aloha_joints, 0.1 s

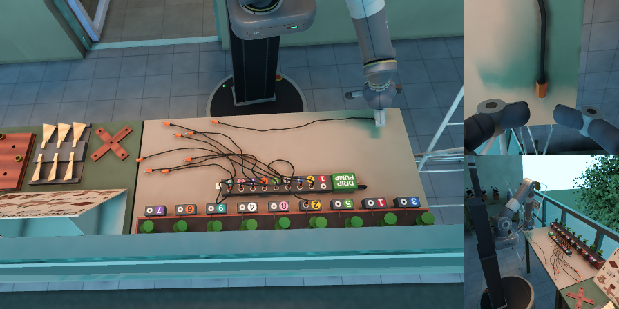R joints -14 44 27 120 139 -8 92, 440 372 45, 8 33 -94, -96 27 1, 23, tips 0 -24 158, 30 125 157, 0 22 160, -30 125 156. Torso joints 741. Base. Camera 961 -172 1009, -42 0 -91, 13 99 -7
[-0.247, 0.762, 0.478, 2.087, 2.434, -0.145, 1.602, 0.15, 0.000, -0.024, 0.158, 0.030, 0.125, 0.157, 0.000, 0.022, 0.160, -0.030, 0.125, 0.156, 0.741, 0.000, 0.000, 0.000]

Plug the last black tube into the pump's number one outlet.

[-0.231, 0.775, 0.490, 2.084, 2.432, -0.147, 1.593, 0.15, 0.000, -0.024, 0.158, 0.030, 0.125, 0.157, 0.000, 0.022, 0.161, -0.030, 0.125, 0.157, 0.741, 0.000, 0.000, 0.000]
